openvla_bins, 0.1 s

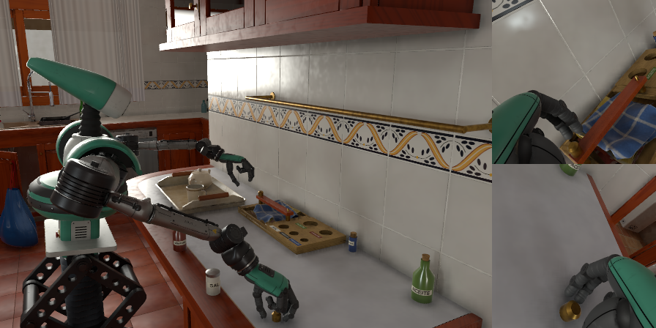R 68 356 978, 5 97 22, 99 -1 -16, 37, tips 15 21 124, 24 73 125, 7 73 125, -10 40 66, -21 39 59. L -10 67 1671, 37 93 4, -92 36 16, 39, tips 14 -20 125, 23 -73 126, 6 -74 126, -10 -40 66, -21 -39 59. Base. Camera 591, -1 -97 -23

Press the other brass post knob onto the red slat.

128 128 128 128 128 128 100 128 128 128 128 128 128 128 128 128 128 128 128 128 128 128 128 128 128 128 128 128 103 128 128 128 128 128 128 128 128 128 128 128 128 128 128 128 128 128 128
